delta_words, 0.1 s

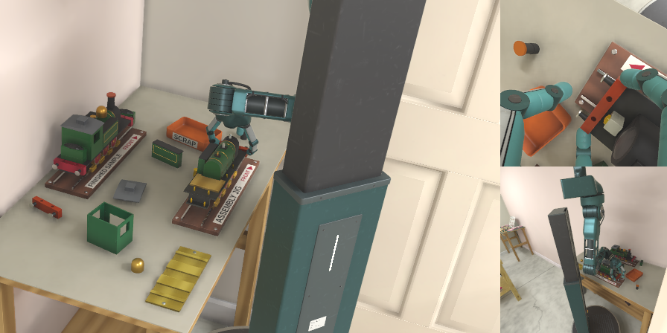R 82 939 1655, 13 91 39, -28 41 -87, 67, tips 0 -23 153, 45 26 153, -44 26 153. Base. Camera 1013, 7 52 85, 99 -12 0

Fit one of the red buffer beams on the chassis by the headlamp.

R left 1 down 3 near 1 tipaway 0 close 15t500500500i485491498m516491498 B500500500
